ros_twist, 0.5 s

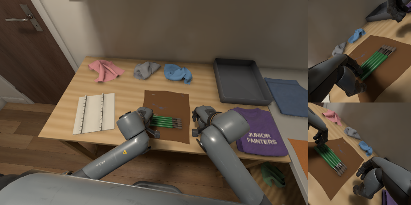R 416 -138 103, 1 -2 -100, 98 21 0, 27, tips 17 25 124, 26 69 124, 6 69 125, -15 69 121. L 411 83 49, 0 0 -100, -99 11 0, 29, tips 17 -24 124, 26 -69 125, 6 -69 124, -15 -69 121. Base. Head 8 55. Camera 121 10 650, 57 8 -82, 14 -99 0

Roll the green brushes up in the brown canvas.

right_twist: {linear: {x: -0.023, y: 0.037, z: -0.051}, angular: {x: 0.01, y: 0.00, z: 0.04}}
right_gripper: {position: 0.028}
right_thumb: {thumb_x: 0.000, thumb_y: 0.000, thumb_z: 0.000}
right_index: {index_x: 0.000, index_y: 0.000, index_z: 0.000}
right_middle: {middle_x: 0.000, middle_y: 0.000, middle_z: 0.000}
right_ring: {ring_x: 0.000, ring_y: 0.000, ring_z: 0.000}
left_twist: {linear: {x: -0.022, y: 0.010, z: -0.008}, angular: {x: 0.00, y: 0.00, z: -0.03}}
left_gripper: {position: 0.028}
left_thumb: {thumb_x: 0.000, thumb_y: 0.000, thumb_z: 0.000}
left_index: {index_x: 0.000, index_y: 0.000, index_z: 0.000}
left_middle: {middle_x: 0.000, middle_y: 0.000, middle_z: 0.000}
left_ring: {ring_x: 0.000, ring_y: 0.000, ring_z: 0.000}
cmd_vel: {linear: {x: 0.000, y: 0.000}, angular: {z: 0.000}}
head: {pan: 0.00, tilt: 0.00}
